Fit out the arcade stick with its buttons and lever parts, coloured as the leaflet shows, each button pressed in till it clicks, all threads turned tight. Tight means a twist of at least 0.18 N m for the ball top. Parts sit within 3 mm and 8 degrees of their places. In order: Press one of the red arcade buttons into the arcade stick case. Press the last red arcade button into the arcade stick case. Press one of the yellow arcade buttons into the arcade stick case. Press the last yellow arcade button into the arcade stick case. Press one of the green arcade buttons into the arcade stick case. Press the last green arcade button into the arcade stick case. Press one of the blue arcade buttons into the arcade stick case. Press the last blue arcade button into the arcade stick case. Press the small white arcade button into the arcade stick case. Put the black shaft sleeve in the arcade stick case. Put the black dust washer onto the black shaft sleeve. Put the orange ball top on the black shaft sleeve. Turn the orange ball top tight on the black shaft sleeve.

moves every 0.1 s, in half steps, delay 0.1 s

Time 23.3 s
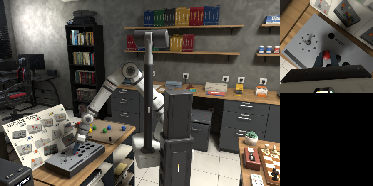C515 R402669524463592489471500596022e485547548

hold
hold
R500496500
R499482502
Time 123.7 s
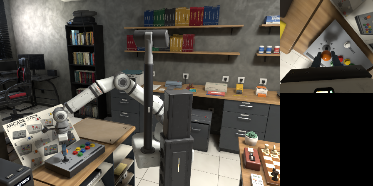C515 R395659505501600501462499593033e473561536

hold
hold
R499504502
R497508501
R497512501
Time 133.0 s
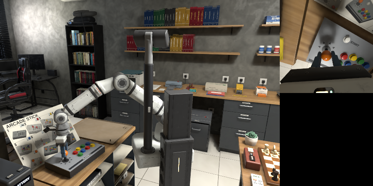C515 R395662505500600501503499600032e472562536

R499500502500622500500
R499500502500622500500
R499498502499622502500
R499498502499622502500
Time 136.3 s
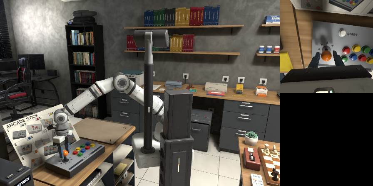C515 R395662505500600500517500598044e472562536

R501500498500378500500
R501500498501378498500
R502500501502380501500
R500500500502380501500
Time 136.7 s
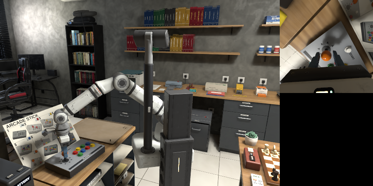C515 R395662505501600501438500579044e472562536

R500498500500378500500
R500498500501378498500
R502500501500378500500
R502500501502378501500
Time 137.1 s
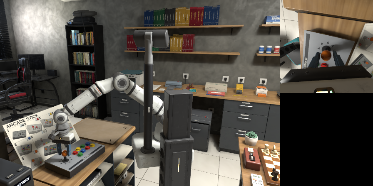C515 R395662505501600501400501507044e472562536

R500500500502378501500
R500500500500380500500
R502500501500380500500
R501498503500378500500
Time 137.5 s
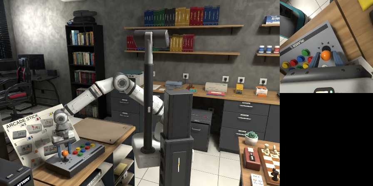C515 R395663505501600501428501431044e472562536

R500498500500378500500
R500500500500378500500
R500500500500404500500
R502500501500448500500
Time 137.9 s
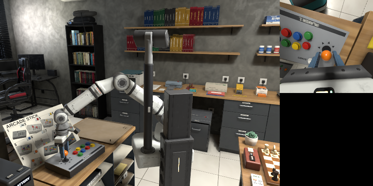C515 R396662505501600500493501400044e472562536

hold
R499500502
R499500502500500500460
R500500500500500500460
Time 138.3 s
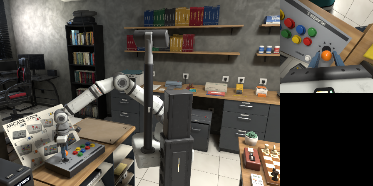C515 R396662505501600500516500401044e472562536

R500500500500500500460
hold
hold
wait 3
R500500500500546500500
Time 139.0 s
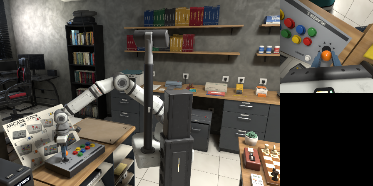C515 R396662505501600500516500401032e472562536

R500500500500594500500
R500500500500620500500
R500500500500622500500
R500500500500622500500
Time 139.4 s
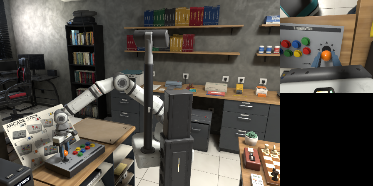C515 R396662505501600501457501410032e472562536

R500500500500622500500
R499500502499622502500
R499500502499622502500
R499500502499622502500
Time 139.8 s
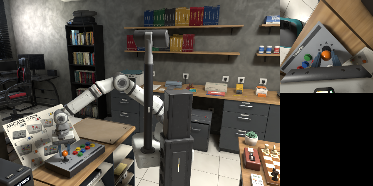C515 R396663505501600501407501462032e472562536

R499500502497620501500
R499500502497620501500
R499500502499622502500
R499500502500622500500
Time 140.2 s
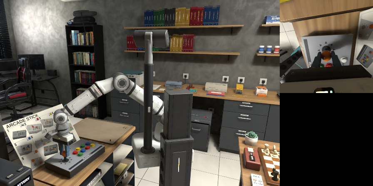C515 R395663505501600500415500552032e472562536

R499500502500622500500
R499498502500622500500
R499498502500622500500
R499498502500622500500
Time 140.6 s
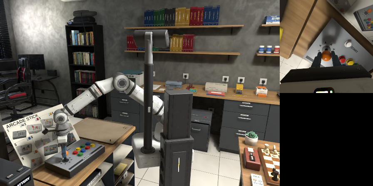C515 R395663505501600501482500598032e472562536

R499498502499622502500
R499498502499622502500
R499498502500622500500
R502498501498622499500
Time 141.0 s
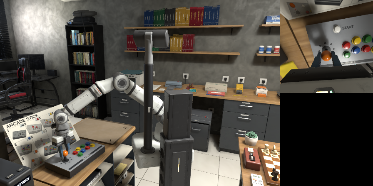C515 R395663505500600501561499579032e472562536

R502498501497622501500
R500498500499622502500
R500498500499622502500
R500498500499620502500
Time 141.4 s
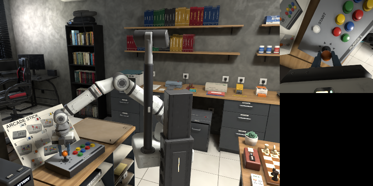C515 R395663505501600501600499507032e472562536

R500498500499620502500
R500498500499622502500
R500498500499614502500
R500498500499576502500
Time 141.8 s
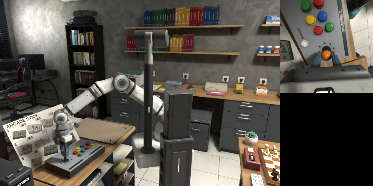C515 R396663505501600501572500431032e472562536

R500498500499532502500
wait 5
R499496502
hold
hold
R499496502501500503512
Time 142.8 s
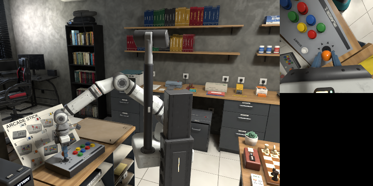C515 R396663505501600500555500416032e472562536

hold
hold
R503500499500500500500
R501502498501476498500
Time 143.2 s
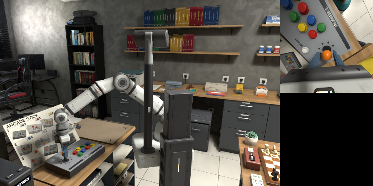C515 R395662505500600501555501416044e472562536

R500500500500430500500
R499500502500394500500
R499498502500380500500
R500500500502380501500
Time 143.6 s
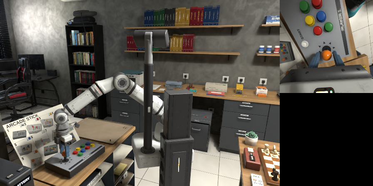C515 R395662505500600501583500444044e472562536

R500502500502378501500
R500500500500378500500
R500498500501378498500
R498500499501380498500
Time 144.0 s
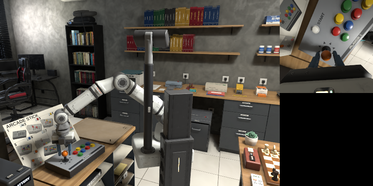C515 R395662505500600501597500524044e472562536

R500500500502378501500
R500500500500378500500
R500498500500378500500
R500500500500380500500
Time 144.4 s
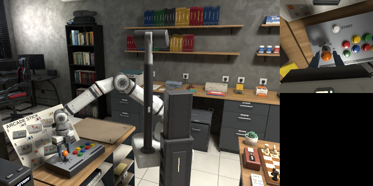C515 R395662505500600501547499588044e472562536

R500500500502378501500
R500498500502378501500
R501500498502378501500
R500500500500380500500
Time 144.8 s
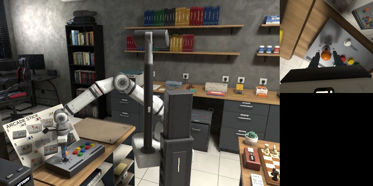C515 R395662505500600501476499597044e472562536

R502500501501378498500
R500498500502378501500
R501500498502378501500
R500498500500380500500
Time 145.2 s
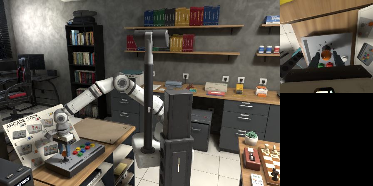C515 R395662505501600501407500537044e472562536

R502500501501380498500
R499500502500378500500
R502500501502378501500
R500500500502378501500
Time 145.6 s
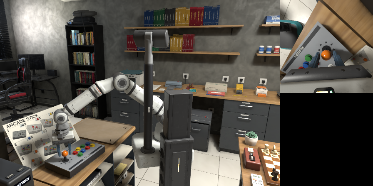C515 R395662505501600501410501456044e472562536

R502500501500378500500
R500500500500378500500
R499498502500380500500
R500500500500404500500
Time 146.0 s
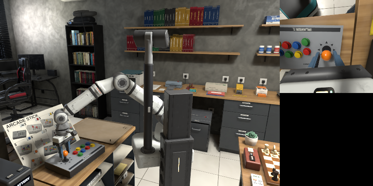C515 R396662505500600501472501404044e472562536

R500500500500448500500
hold
hold
R500500500500500500460
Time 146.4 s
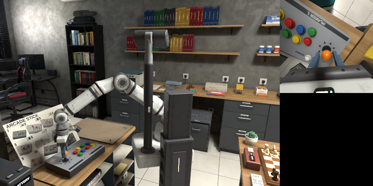C515 R396662505500600501516501401044e472562536

R500500500500500500460
R500500500500500500460
R501500503500500500466
hold
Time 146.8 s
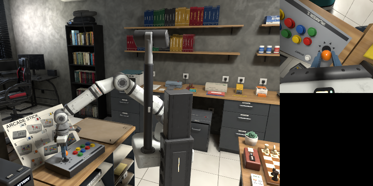C515 R396662505500600501516501401033e472562536

hold
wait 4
R500500500500548500500
R500500500500594500500
R500500500500620500500
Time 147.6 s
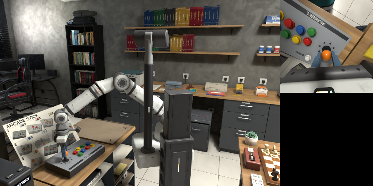C515 R396662505500600501507501400032e472562536

R500500500498620499500
R500500500498622499500
R500500500497622501500
R500500500497622501500
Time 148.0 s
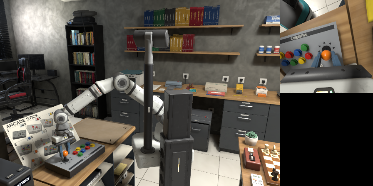C515 R395662505501600501431501428032e472562536

R500500500497622501500
R500500500497622501500
R500500500499622502500
R500500500499622502500
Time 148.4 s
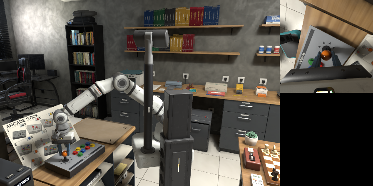C515 R395662505501600501400501503032e472562536

R499500502499622502500
R499500502499620502500
R499500502499620502500
R499500502499622502500
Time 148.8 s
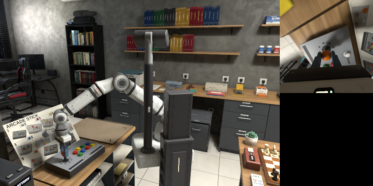C515 R395662505501600501435500576032e472562536

R499500502499622502500
R499500502500622500500
R499500502500622500500
R499500502500622500500
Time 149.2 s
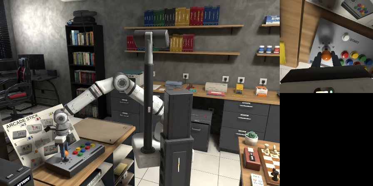C515 R395662505501600500513499599032e472562536

R499500502500622500500
R499498502500622500500
R499498502500622500500
R499498502499622502500
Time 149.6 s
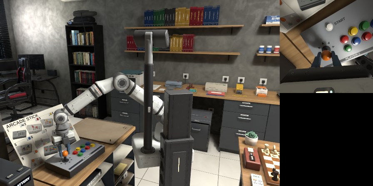C515 R395662505501600501576499565032e472562536

R499498502499622502500
R499498502499622502500
R499498502499622502500
R499498502499622502500
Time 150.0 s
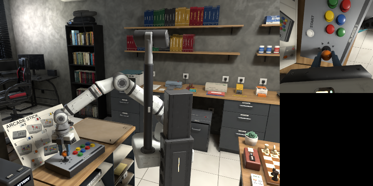C515 R395662505501600501599499486032e472562536

R499498502499614502500
R499498502499574502500
R499498502499532502500
hold
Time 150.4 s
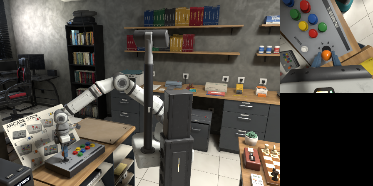C515 R396662505501600501557500418032e472562536

hold
R499498502500498500512
hold
hold
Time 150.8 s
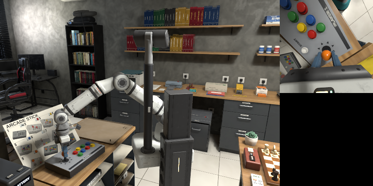C515 R396662505500600500554500416032e472562536

hold
R502500501500492500500
R502500501502454501500
R500500500502410501500
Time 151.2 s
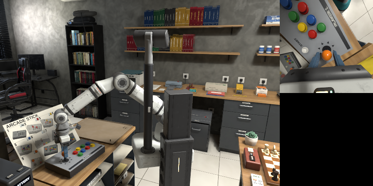C515 R395662505500600500556500417044e472562536

R498500499500384500500
R500500500501378498500
R500500500500378500500
R500500500500378500500
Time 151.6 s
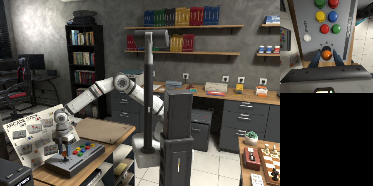C515 R395662505500600501593500462044e472562536

R500500500500380500500
R500500500502380501500
R500498500502378501500
R500498500502378501500
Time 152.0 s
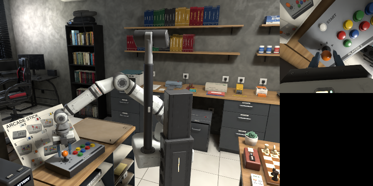C515 R395662505500600500590499543044e472562536

R498500499501378498500
R500500500501378498500
R500500500500378500500
R500498500500380500500
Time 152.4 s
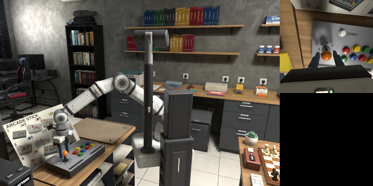C515 R395663505501600501517499598044e472562536

R500500500502380501500
R501500498502378501500
R501500498500378500500
R500498500500378500500
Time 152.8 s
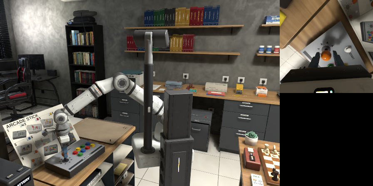C515 R395663505500600501447499585044e472562536

R500500500502378501500
R502500501502378501500
R502500501502378501500
R500500500501380498500
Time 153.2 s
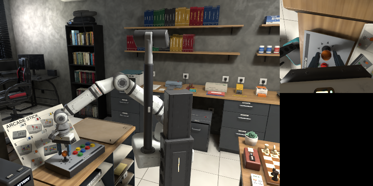C515 R395662505500600501401500517044e472562536

R500498500500380500500
R502500501500378500500
R501500503500378500500
R501500503502378501500
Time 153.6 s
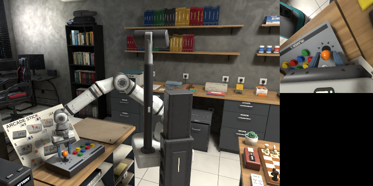C515 R396662505500600500428501431044e472562536

R500500500502378501500
R500498500500386500500
R500500500500426500500
R499500502500468500500
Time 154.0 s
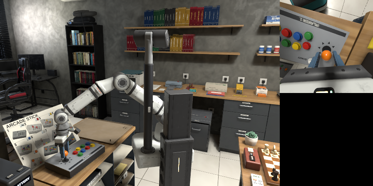C515 R396662505500600501502501400044e472562536

hold
R500498500500500500460
R500500500500502500460
R500500500500502500460
